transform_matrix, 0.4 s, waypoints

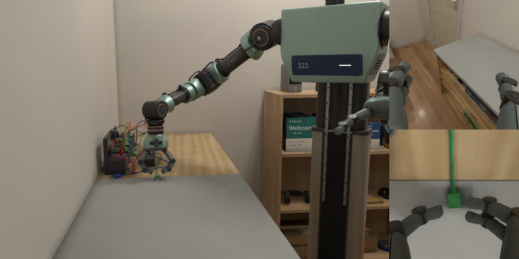R 383 -521 823, 7 7 -99, -69 73 0, 30, tips 0 -24 130, 12 23 131, -12 23 131. L 532 235 1071, 91 0 -41, 0 -100 0, 126, tips 0 75 145, 12 -74 147, -12 -74 147. Base. Camera 1437 398 1228, -80 -57 -17, -58 82 -1
right matrix: -0.723 -0.687 0.075 0.383 -0.683 0.727 0.074 -0.521 -0.105 0.002 -0.994 0.823; gripper: 0.030; thumb: 0.000 -0.024 0.130; index: 0.012 0.023 0.131; middle: -0.012 0.023 0.131
left matrix: 0.413 0.001 0.911 0.532 0.002 -1.000 0.000 0.235 0.911 0.002 -0.413 1.071; gripper: 0.126; thumb: 0.000 0.075 0.145; index: 0.012 -0.074 0.147; middle: -0.012 -0.074 0.147
base: 0.000 0.000 0.000

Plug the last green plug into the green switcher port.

right matrix: -0.714 -0.696 0.075 0.376 -0.691 0.718 0.079 -0.525 -0.109 0.005 -0.994 0.802; index: 0.012 0.023 0.130; middle: -0.012 0.023 0.130
left matrix: 0.414 0.001 0.910 0.532 0.003 -1.000 0.000 0.235 0.910 0.002 -0.414 1.071
